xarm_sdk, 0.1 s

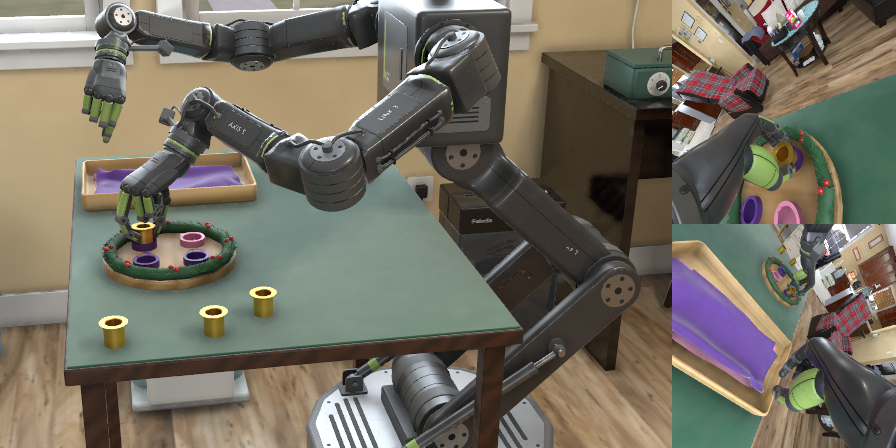R 622 -178 100, 25 1 -97, -1 100 0, 5, tips 15 32 124, 16 61 125, 6 44 74, -10 40 66, -22 39 60. L 567 185 40, 5 8 -100, -91 -41 -8, 20, tips 14 -31 123, 24 -65 125, 5 -65 124, -10 -43 56, -22 -42 51. Base. Camera 594 1853 720, -19 -91 -38, -98 20 1
right.set_servo_cartesian([622.2, -177.6, 100.2, 179.7, 14.2, -179.3])
right.set_gripper_position(46)
right.move_thumb(14.8, 32.1, 124.2)
right.move_index(15.6, 60.8, 125.1)
right.move_middle(6.2, 43.7, 74.3)
right.move_ring(-9.8, 40.0, 66.1)
right.move_little(-21.5, 39.3, 59.6)
left.set_servo_cartesian([567.2, 184.6, 40.4, -175.5, 2.8, -65.5])
left.set_gripper_position(174)
left.move_thumb(14.3, -30.6, 123.3)
left.move_index(23.9, -65.1, 124.7)
left.move_middle(5.4, -65.2, 124.4)
left.move_ring(-9.7, -42.9, 56.0)
left.move_little(-21.9, -41.6, 50.9)
base.move(0.0, 0.0, 0.0)

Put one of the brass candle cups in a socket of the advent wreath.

right.set_servo_cartesian([622.2, -177.9, 100.1, 179.7, 14.2, -179.3])
right.set_gripper_position(47)
right.move_thumb(15.4, 32.7, 123.9)
right.move_index(15.4, 61.4, 125.2)
right.move_middle(6.2, 43.6, 74.2)
right.move_ring(-9.9, 40.2, 65.7)
right.move_little(-21.1, 39.4, 59.5)
left.set_servo_cartesian([566.4, 186.0, 37.3, -176.8, 0.1, -65.5])
left.set_gripper_position(43)
left.move_thumb(17.2, -52.7, 115.4)
left.move_index(21.9, -52.2, 119.7)
left.move_middle(5.5, -53.1, 119.2)
left.move_ring(-10.2, -42.3, 56.3)
left.move_little(-21.3, -40.8, 51.7)
base.move(-0.1, 0.1, 0.0)
